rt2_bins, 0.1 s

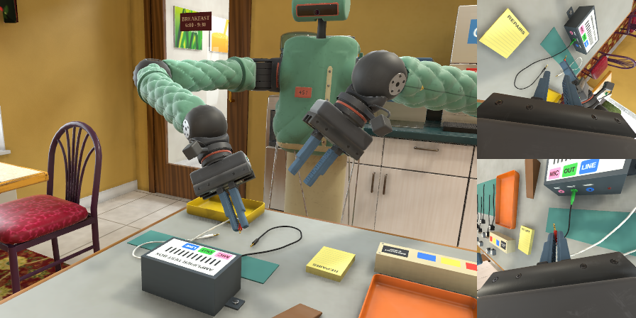R 1041 -29 64, 43 50 -75, 22 -87 -44, 5. L 1009 76 160, 25 -53 -81, 33 -74 59, 26. Camera 1663 153 334, -93 -28 -23, -29 96 3

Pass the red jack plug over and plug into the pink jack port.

0 133 131 127 118 126 118 254 122 145 136 128 128 128 195
